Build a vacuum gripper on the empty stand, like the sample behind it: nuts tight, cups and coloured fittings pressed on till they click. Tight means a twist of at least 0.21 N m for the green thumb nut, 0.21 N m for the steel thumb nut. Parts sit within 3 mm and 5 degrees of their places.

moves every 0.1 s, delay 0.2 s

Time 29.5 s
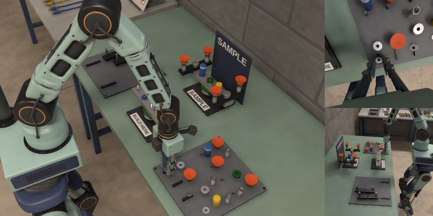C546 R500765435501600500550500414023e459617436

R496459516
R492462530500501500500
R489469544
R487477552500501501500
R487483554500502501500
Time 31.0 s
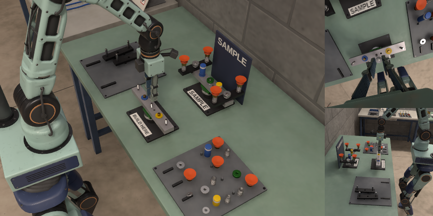C546 R485739496500600500546500411023e436607456

R500508499
R500504499
R500502500
R500501500
hold
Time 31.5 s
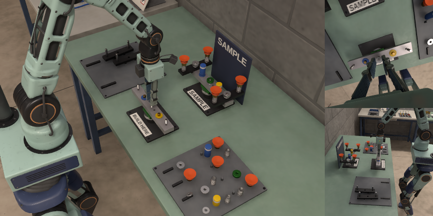C546 R485743496500600501546501411023e438609458

hold
hold
R500502500
R500505500
R500509500
R500511500
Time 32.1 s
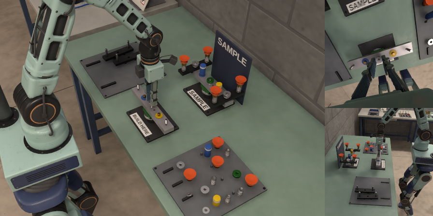C546 R485744496500600501546501411023e439609458

R500511500
R500510500
hold
R500501500
hold
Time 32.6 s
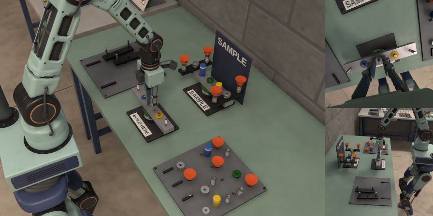C546 R485749496500600501546501411023e442611460

hold
R500501500500500500510
hold
hold
hold
R501496500
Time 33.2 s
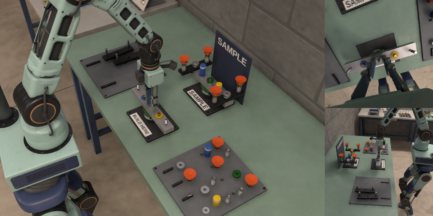C546 R485749496501600501546501411033e442611460

R501488500
R505479495500497500507
R513472488500492500500
R525477477500486500500
R537490467500480500500
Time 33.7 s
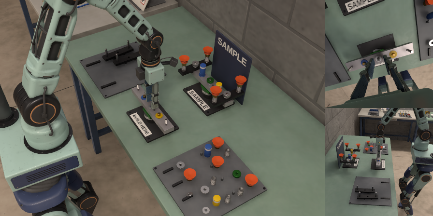C546 R487741494501600501551500414040e438608456

R544501461499476501500
R546505459499474500500
R547505458500473500500
R545505458500474500500
R547506458500474499500
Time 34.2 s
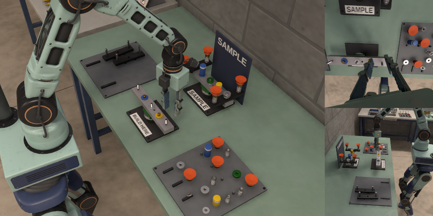C546 R508739475500600501580500441040e450612447

R545506459500474499500
R547505458500473499500
R547505458500474499500
R546505459499474499500
R546505459499474499500
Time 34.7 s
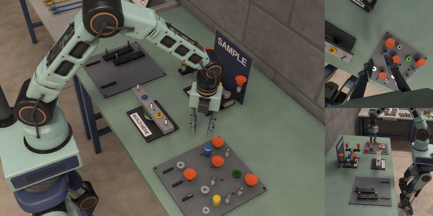C546 R534742452500600501599500486040e466623434

R542510463500476499500
R535518468500480499500
R526524478500485499500
R514528489500492499500
R505526496500497498500
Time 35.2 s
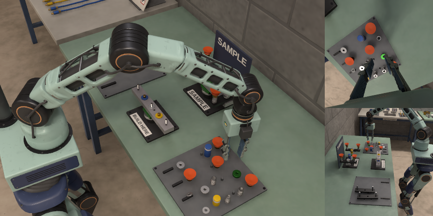C546 R557748432499600500595500530040e480640423

R501520499
R500512500
R500507501
hold
R499501501
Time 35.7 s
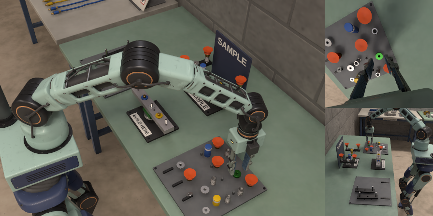C546 R559759430501600501594499535040e483645422

hold
R500500500
hold
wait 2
R501505501
R501510502
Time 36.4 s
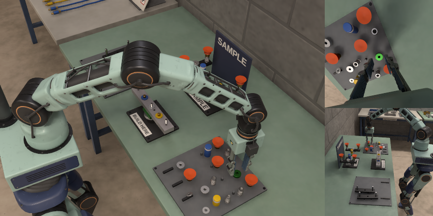C546 R559760430501600501594499535040e483645422

R501514501
R501514501
R500511500
R500507500
R500503500
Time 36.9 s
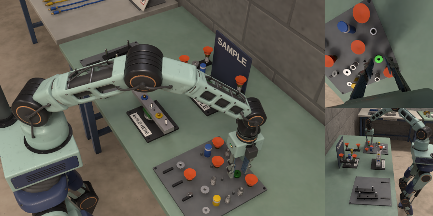C546 R559766431501600501594499535040e485649423

hold
R500500500500500500486
hold
hold
hold
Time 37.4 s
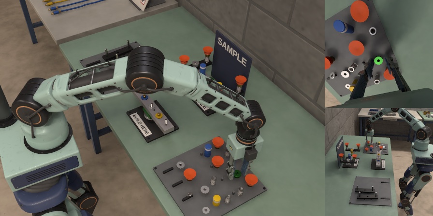C546 R559767431501600501594499535031e485650423

hold
hold
R499492501500500500496
R497483503500498500500
R488474510500493500500
R478472519500487500500
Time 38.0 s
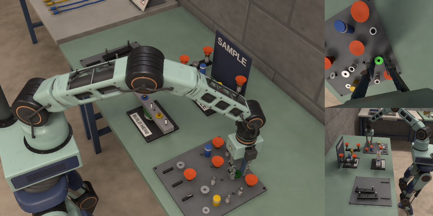C546 R559765431501600501594499535029e484647423

R467475530500480501500
R459481537500476501500
R455484540500474501500
R455484539500474501500
R456485539500474501500
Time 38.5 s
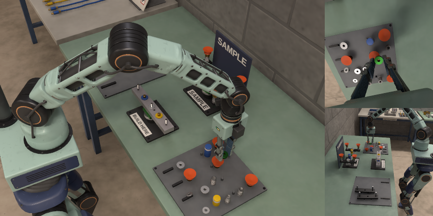C546 R540751448502600500573498568029e471629427

R456485540500473501500
R456484540500474501500
R456484539500474501500
R456484540500473502500
R456485540500474502500
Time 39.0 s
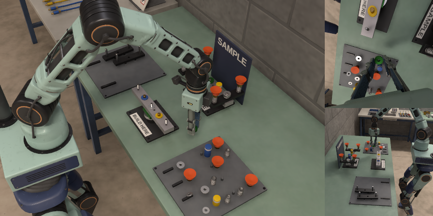C546 R515742470502600500531499595029e457616433

R457485539500475501500
R458485538501475501500
R463488534501478501500
R470494528500482501500
R479507520500487501500
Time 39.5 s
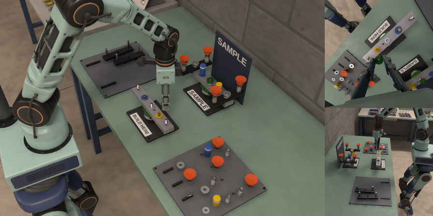C546 R493735489501600500487500599029e446609438

R488518512501493501500
R495519505501497501500
R499515501
R499509500
R500504500
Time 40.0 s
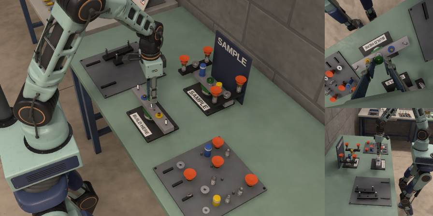C546 R485741496500600501470499596029e450612441

hold
R500501500
hold
hold
hold
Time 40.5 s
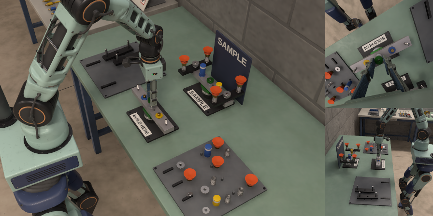C546 R485743496500600501471499596029e451612442

R500502500500500500490
R500504501
R500507501
R500508500
R500509500
R500508500
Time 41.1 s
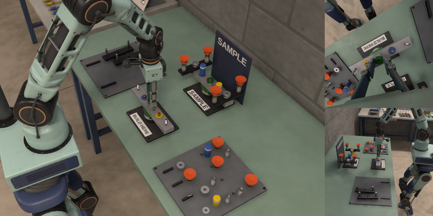C546 R485745496500600501471500596029e453613443

R500504500
R500502501501500499500
hold
hold
R501502501500522500500
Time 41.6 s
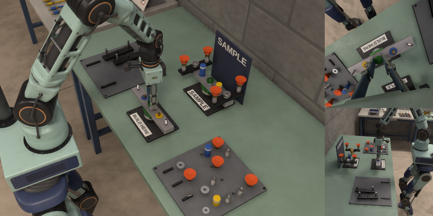C546 R485747496501600501470499596029e453614443

R500502501500545500500
R500502501500553500500
R500502501501553500500
R500502501501552500500
R500502502500553500500
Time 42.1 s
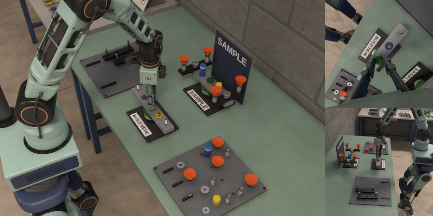C546 R485747496501600501542499591029e449612448

R500502502500553500500
R500502502500554500500
R500502502500554500500
R501501502501553500500
R501501502501554500500
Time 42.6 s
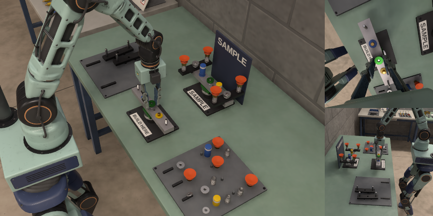C546 R485747496500600500599500514029e445611454

R501501502500553500500
R501501502500553500500
R501501502500554499500
R501501502500554499500
R501501502501553500500
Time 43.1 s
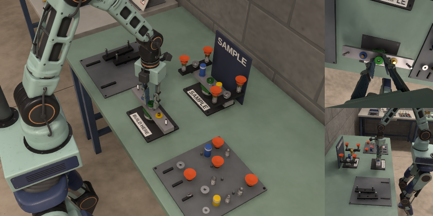C546 R484747496500600500564500423029e440610460

R502501502501553500500
R502501502500553499500
R501501502500553499500
R501501501500553500500
R501501501500553500500
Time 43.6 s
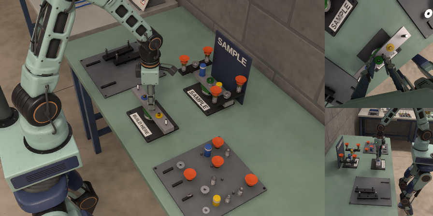C546 R484747496500600501469501405029e436610465

R501501501500553499500
R501501501500553499500
R501500501500553500500
R501500501500553500500
R501500501500550500500
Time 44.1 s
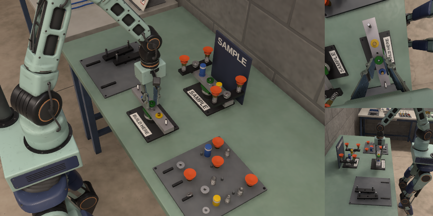C546 R485747496500600501406501465029e432611471

R501500501500530500500
R500500501500510500500
hold
hold
R500500501500500500510
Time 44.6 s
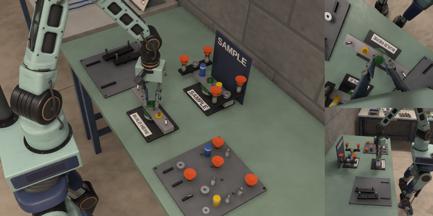C546 R485747496500600501403500522029e430612474

R500500501500500500508
hold
hold
R500500499500487500500
R500500499500466500500
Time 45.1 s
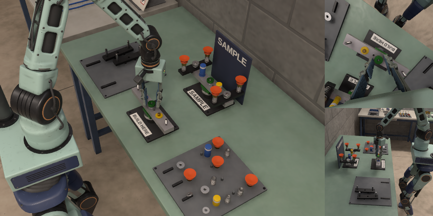C546 R485747497500600501403500523037e430612474

R500500500500452500500
R500500500500448500500
R500500500500447500500
R500500500501448500500
R500500500501449500500
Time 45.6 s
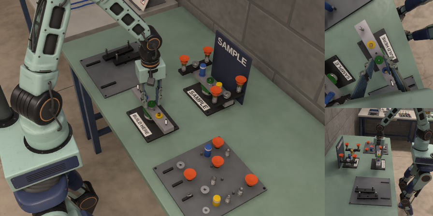C546 R485747497501600500413501450037e434611469

R500500500500447500500
R500500500500447500500
R501500500500448500500
R500500500500449500500
R500500500500447500500
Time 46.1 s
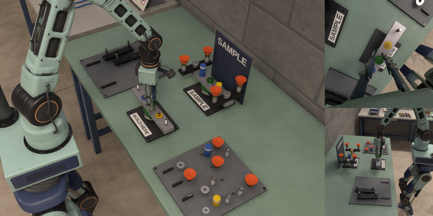C546 R485747496501600501505501400037e438610463

R500501500500447500500
R500501500500447500500
R500500500500447500500
R500500499500447500500
R500500500500448500500
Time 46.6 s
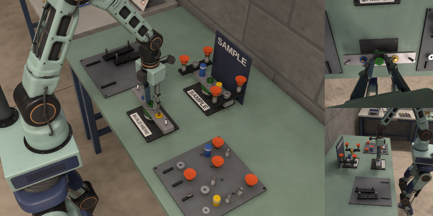C546 R485748497501600501582500443037e442610458

R500500500500449500500
R500500500500447500500
R500500500500447500500
R500500500500447500500
R500500500500449500500
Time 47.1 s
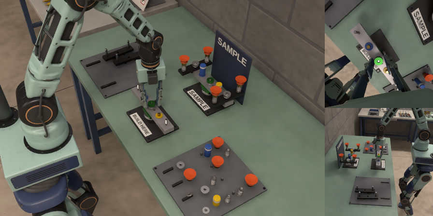C546 R485747497500600501588499548037e447611452

R500500500500448500500
R501500500500447500500
R500500500500448500500
R500501500500448500500
R500500500500459500500
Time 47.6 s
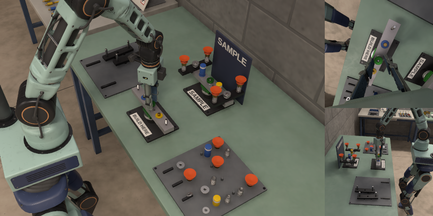C546 R485747497500600501507499600037e452613446

R500500500500482500500
hold
R500500500500500500500
R500500500500500500481
hold
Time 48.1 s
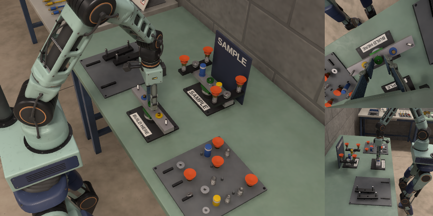C546 R485747497500600501470500595037e454614443

hold
hold
hold
hold
R500500500501512500500
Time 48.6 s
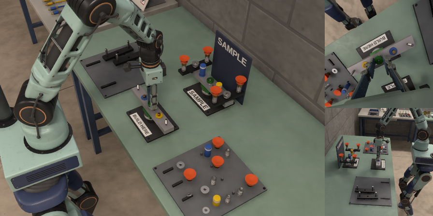C546 R485747496500600500470500595029e454614443

R500500500501534500500
R499500501500548500500
R499500501500552500500
R499500501500553500500
R499500502500553500500
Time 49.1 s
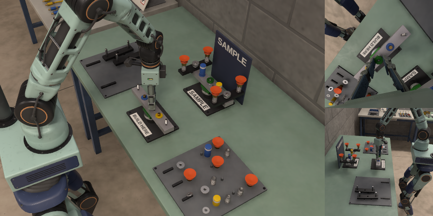C546 R485747496500600501523499597029e450613447

R499500502500553500500
R500500502500553500500
R500500503500552500500
R500500503500553500500
R500500503501552500500
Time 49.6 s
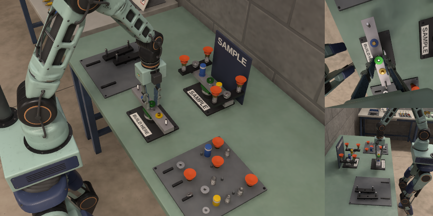C546 R485748496500600500595500532029e445611454

R501499503501551499500
R501499503500553499500
R501499503500553500500
R502499503501552499500
R502499503501552499500
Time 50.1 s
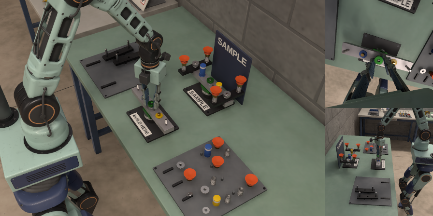C546 R484748496500600500571500429029e441611459

R502499502500553499500
R502499502500553499500
R502499502500553499500
R502499502500553499500
R502499501500553499500
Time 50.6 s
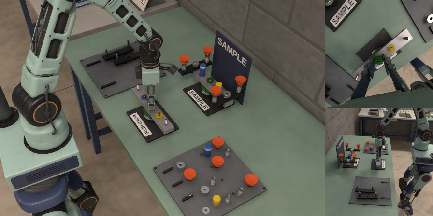C546 R484748496500600501489501401029e437611465

R502499501500553499500
R502499501500553500500
R502499500500553500500
R501499500500552500500
R501499500500552500500
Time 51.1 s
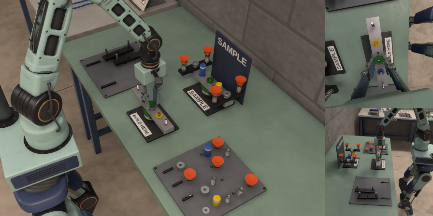C546 R485748496500600501406500467029e433611470

R501499500500540500500
R500498500499519500500
hold
R500498500500500500500
hold
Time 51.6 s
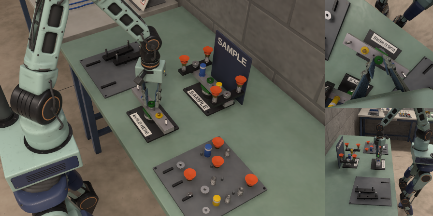C546 R485748496500600501403500523029e430612474

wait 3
R500497500
hold
hold
R500496499500500500510
R500496499500500500508
hold
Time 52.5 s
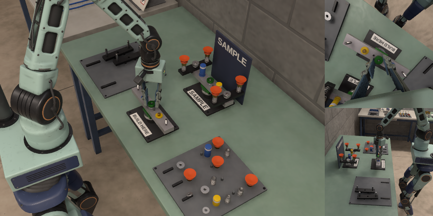C546 R485747496501600501403500522034e430612474

R499500500
R499502500500488500500
R499501500500467500500
R500500499500452500500
R501500500500448500500
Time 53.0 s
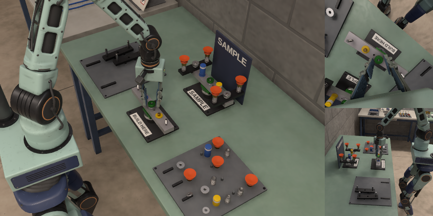C546 R485747496501600501400501499037e431611472

R500500500500447500500
R500500500500448500500
R500500500500448500500
R500500500500448500500
R500500500500447500500
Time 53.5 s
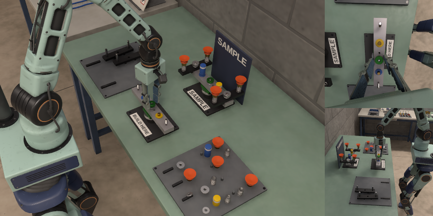C546 R485747496501600501447501415037e435610466

R500500500500448500500
R500500500500448500500
R500500500500448500500
R500500500500449500500
R500500500500449500500
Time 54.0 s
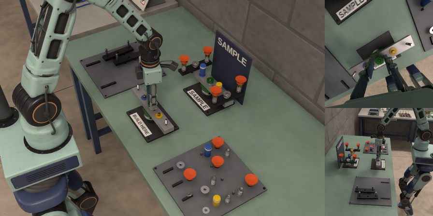C546 R485747496501600501545500411037e439610461

R500500500500448500500
R500500500500447500500
R500500500500448500500
R500500500500448500500
R500500500500448500500
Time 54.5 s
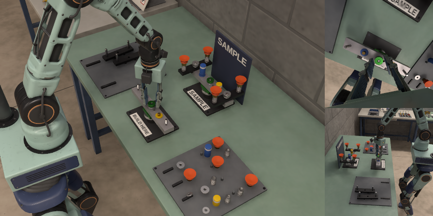C546 R485747496501600501600499499037e443610455

R500500500499448500500
R500500500499448500500
R500500500500447500500
R500500499500447500500
R500500499500448500500
